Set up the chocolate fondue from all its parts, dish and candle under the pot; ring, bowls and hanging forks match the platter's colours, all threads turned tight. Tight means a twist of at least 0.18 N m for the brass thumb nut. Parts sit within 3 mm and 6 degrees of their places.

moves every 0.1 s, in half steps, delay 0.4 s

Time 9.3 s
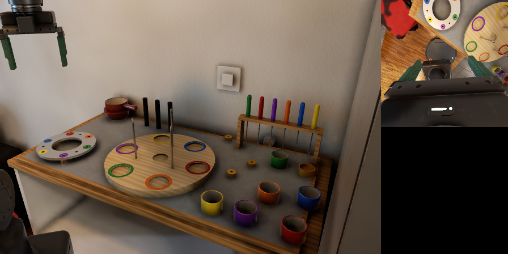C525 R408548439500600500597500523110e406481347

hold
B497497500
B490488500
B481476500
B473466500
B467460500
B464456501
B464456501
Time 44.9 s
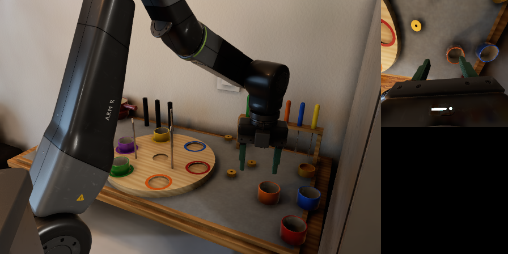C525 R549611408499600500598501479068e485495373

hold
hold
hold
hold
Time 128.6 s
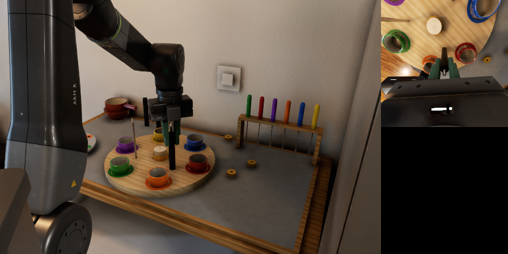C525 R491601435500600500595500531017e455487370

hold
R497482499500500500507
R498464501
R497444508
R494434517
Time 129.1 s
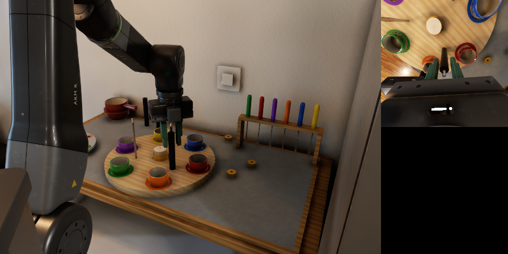C525 R491602435500600500595500531027e455487370

R488444546
R482462574
R480476592
R478482597
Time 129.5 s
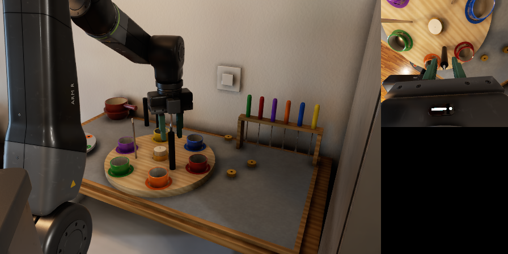C525 R490595436500600500595500531034e454486367

R477488599
R477494599
R478500597
R478506597
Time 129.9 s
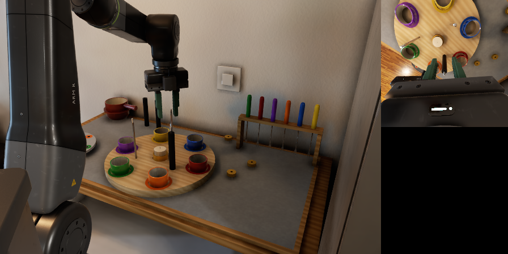C525 R487585453500600499595500531034e453489377

R478512597
R477516595
R477520595
R476524593
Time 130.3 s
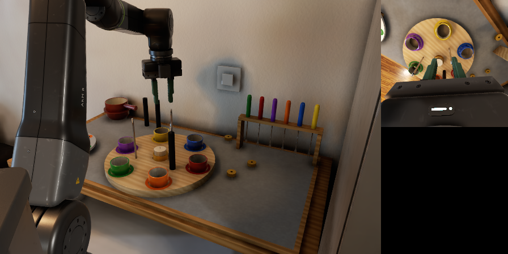C525 R482584476500600499595500531034e453498395

R479526590
R481526583
R485520562
R491512538
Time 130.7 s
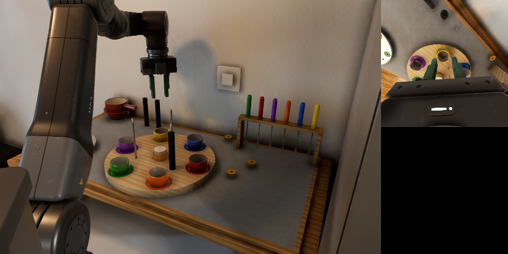C525 R477588495500600499595500531034e452508408

R495502515
R496500501
hold
hold
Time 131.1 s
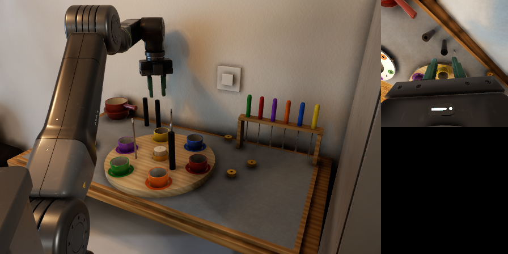C525 R473594514500600499595500531034e451526425

R499510498
R499524498
R499540498
R500548496
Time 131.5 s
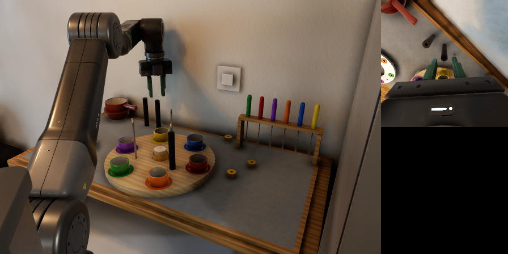C525 R473594515500600500595500531034e451527426

R500544496
R499530498
R497512499502500499500
hold
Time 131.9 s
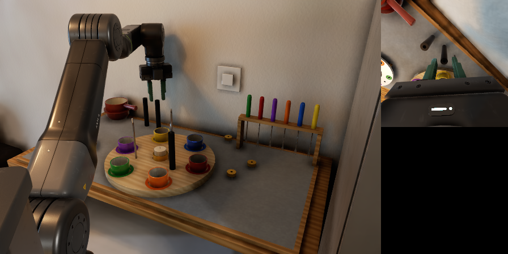C525 R473601515500600500595500531034e451528426

R499496496
hold
R499498498500500500475
hold
